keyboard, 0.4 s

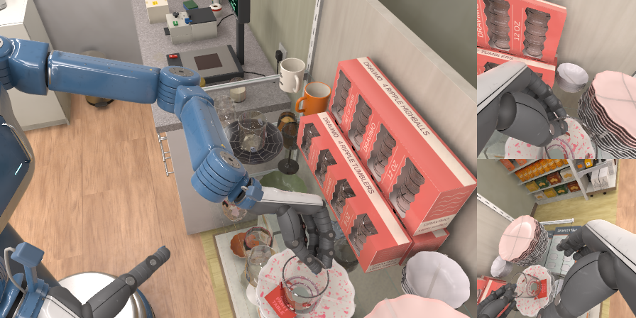R -95 588 224, 70 45 56, 40 40 -83, 136, tips 21 -15 175, 30 148 177, 6 149 178, -18 150 173, -40 147 146. L 160 727 368, 37 67 -64, -83 -6 -55, 0, tips 21 -54 176, 29 -76 177, 6 -75 178, -18 -71 172, -39 -73 155. Camera 874, -1 75 67, 100 1 0

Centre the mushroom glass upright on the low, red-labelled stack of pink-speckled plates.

L> a10 r44 w14 z16 thumb 0 11 0 index 0 -10 1 middle 0 -12 -1 ring 0 -10 0 little 0 -10 0
